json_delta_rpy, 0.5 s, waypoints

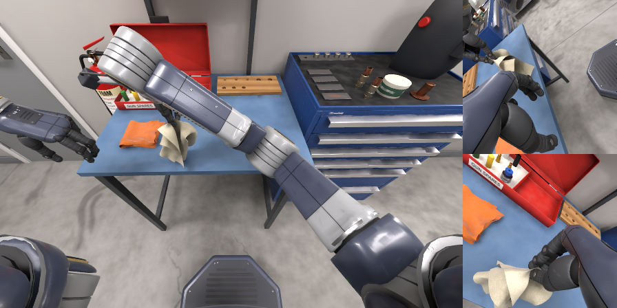R 483 166 1017, 1 0 -100, 100 3 1, 0, tips 14 37 125, 23 47 125, 5 48 124, -10 43 56, -22 42 51. L 363 392 1000, 0 0 -100, -8 100 0, 65, tips 15 -7 124, 24 -86 125, 7 -87 125, -10 -41 66, -21 -39 59. Base. Head 0 52. Camera 108 3 1340, 61 0 -79, 0 -100 0

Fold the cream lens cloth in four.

{"right": {"position": {"x": 18.9, "y": -0.1, "z": -21.3}, "thumb": {"thumb_x": 4.1, "thumb_y": 32.4, "thumb_z": -15.3}, "index": {"index_x": -4.5, "index_y": -14.0, "index_z": -6.3}, "middle": {"middle_x": -0.4, "middle_y": -11.3, "middle_z": -7.0}, "ring": {"ring_x": -0.5, "ring_y": -0.4, "ring_z": -0.5}, "little": {"little_x": 0.7, "little_y": -0.8, "little_z": 0.6}}, "left": {"grip": 0.67, "thumb": {"thumb_x": 0.2, "thumb_y": -0.7, "thumb_z": 0.7}, "index": {"index_x": 0.0, "index_y": 0.3, "index_z": 0.0}, "middle": {"middle_x": -0.1, "middle_y": 0.7, "middle_z": 0.7}, "ring": {"ring_x": 0.0, "ring_y": -0.1, "ring_z": 0.1}, "little": {"little_x": 0.3, "little_y": 0.1, "little_z": -0.1}}}
